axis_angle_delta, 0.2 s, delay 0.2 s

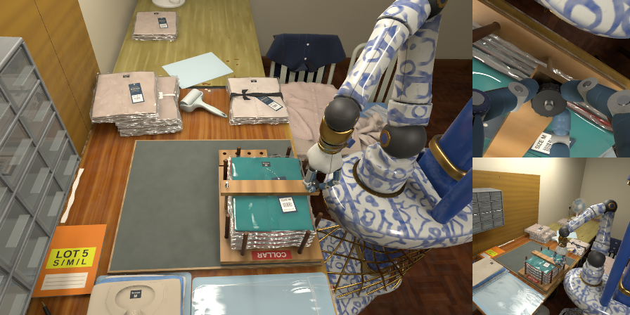R 290 46 162, -1 0 -100, 3 100 0, 25, tips 0 -22 147, 16 9 145, -11 18 146. Base. Camera 609 549 856, -12 -66 -74, -99 11 5

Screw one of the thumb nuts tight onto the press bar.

position: 0.1 -0.1 -0.1; rotation: 0.00 0.00 1.00 13.4; gripper: 3.0; thumb: 0.0 -0.4 0.0; index: 0.3 0.2 0.0; middle: -0.4 0.1 0.0
